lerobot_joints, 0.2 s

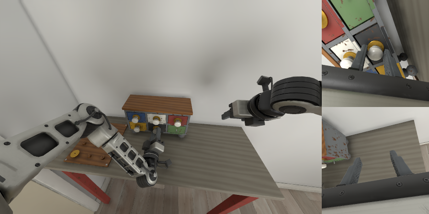R joints 121 56 -123 125 66 -62 -107, 472 -216 236, 56 2 -83, 5 -100 0, 62. L joints 72 14 -139 100 -21 -105 -173, 480 97 78, 100 4 0, -2 64 -77, 36. Torso joints 481. Base. Camera 125 14 527, 78 12 -62, 16 -99 0
{"right_j1.pos": 120.7, "right_j2.pos": 56.4, "right_j3.pos": -122.7, "right_j4.pos": 125.4, "right_j5.pos": 66.0, "right_j6.pos": -61.6, "right_j7.pos": -106.9, "right_grip.pos": 57, "left_j1.pos": 71.7, "left_j2.pos": 13.7, "left_j3.pos": -138.7, "left_j4.pos": 99.5, "left_j5.pos": -21.1, "left_j6.pos": -105.4, "left_j7.pos": -173.4, "left_grip.pos": 32, "t1.pos": 481.3, "forward.pos": 0.0, "left.pos": 0.0, "turn_left.pos": 0.0}

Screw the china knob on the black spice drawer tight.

{"right_j1.pos": 120.7, "right_j2.pos": 56.4, "right_j3.pos": -122.7, "right_j4.pos": 125.4, "right_j5.pos": 66.0, "right_j6.pos": -61.6, "right_j7.pos": -106.9, "right_grip.pos": 57, "left_j1.pos": 70.9, "left_j2.pos": 14.8, "left_j3.pos": -137.2, "left_j4.pos": 99.8, "left_j5.pos": -22.4, "left_j6.pos": -104.7, "left_j7.pos": -169.2, "left_grip.pos": 40, "t1.pos": 481.3, "forward.pos": 0.0, "left.pos": 0.0, "turn_left.pos": 0.0}
